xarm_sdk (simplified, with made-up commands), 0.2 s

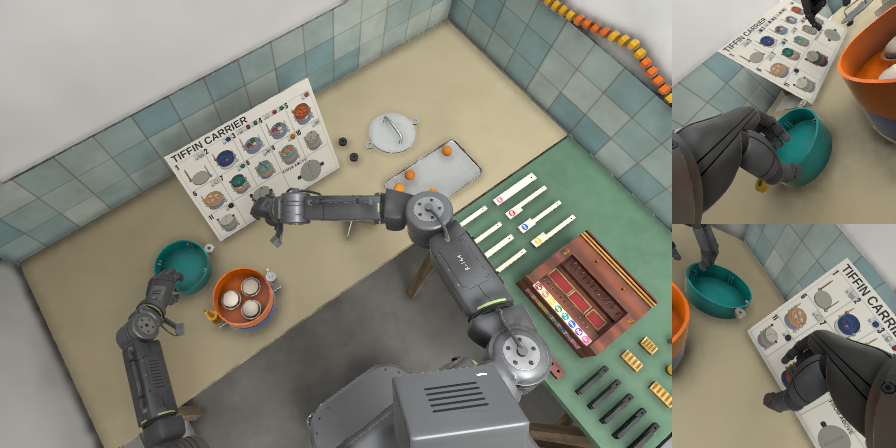R 654 -27 932, 0 0 -100, 91 42 0, 30, tips 13 10 105, 13 69 106, 5 37 63, -8 34 55, -17 33 50. L 654 254 872, 20 -16 -97, -76 60 -25, 32, tips 12 -17 104, 18 -62 105, 3 -62 105, -10 -62 102, -23 -63 92. Base. Camera 185 76 2026, 31 -21 -93, -57 -82 0
right.set_servo_cartesian([653.6, -27.1, 932.3, -180.0, -0.3, 114.7])
right.set_gripper_position(318)
right.move_thumb(12.5, 9.9, 104.6)
right.move_index(13.0, 68.7, 105.8)
right.move_middle(5.2, 36.5, 62.5)
right.move_ring(-7.9, 33.9, 54.9)
right.move_little(-17.5, 33.2, 49.8)
left.set_servo_cartesian([653.9, 254.0, 872.1, -165.4, -0.2, -128.4])
left.set_gripper_position(338)
left.move_thumb(12.4, -17.1, 104.3)
left.move_index(17.7, -61.8, 105.4)
left.move_middle(3.1, -61.6, 105.2)
left.move_ring(-10.2, -62.3, 101.8)
left.move_little(-23.3, -63.2, 92.2)
base.move(0.0, 0.0, 0.0)

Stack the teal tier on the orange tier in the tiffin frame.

right.set_servo_cartesian([653.6, -27.0, 932.1, -180.0, -0.3, 114.7])
right.set_gripper_position(316)
right.move_thumb(12.8, 9.9, 104.6)
right.move_index(12.9, 69.5, 105.4)
right.move_middle(5.2, 36.7, 62.0)
right.move_ring(-8.0, 34.1, 54.7)
right.move_little(-17.3, 33.2, 49.9)
left.set_servo_cartesian([654.0, 254.4, 859.4, -164.9, -0.3, -128.4])
left.set_gripper_position(337)
left.move_thumb(12.6, -17.3, 104.4)
left.move_little(-23.2, -63.4, 92.2)
base.move(-0.1, 0.1, 0.0)
